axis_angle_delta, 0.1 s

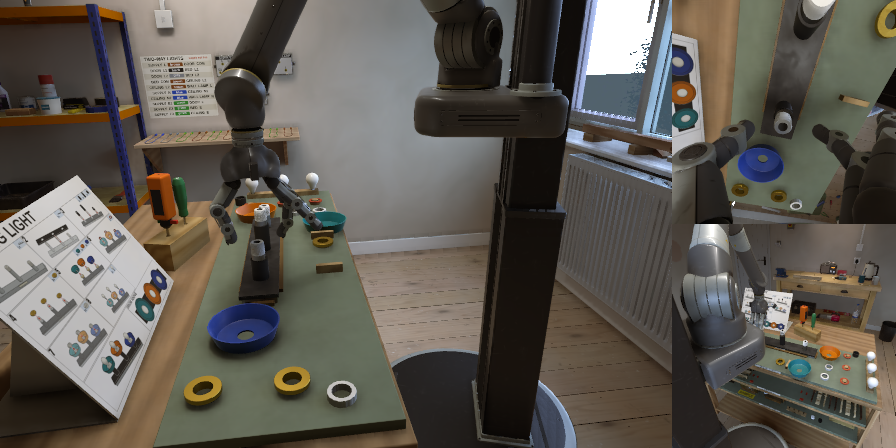R 468 305 149, 0 0 -100, -87 -49 -1, 79, tips 0 -52 175, 30 120 161, 0 50 178, -30 119 161. Base. Camera 124 1091 476, 21 -91 -35, -98 -21 -3

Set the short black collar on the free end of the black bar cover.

position: 1.5 -2.8 3.9; rotation: -0.05 0.39 -0.92 1.2; gripper: 8.1; thumb: 0.0 -0.1 0.0; index: 0.0 0.4 -0.3; middle: 0.0 0.1 0.0; ring: 0.0 0.5 -0.4
base: 0.0 0.0 0.0
